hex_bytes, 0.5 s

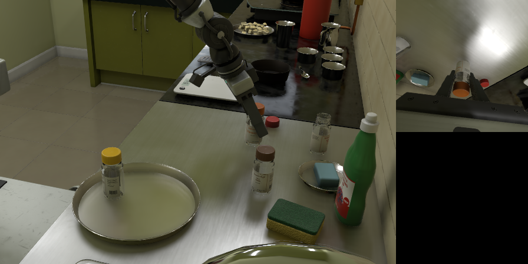R 165 500 952, 45 89 9, -19 0 98, 42. Camera 556, 1 48 88, 100 -3 0

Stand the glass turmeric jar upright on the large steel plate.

7B57AB66D800800800BF5
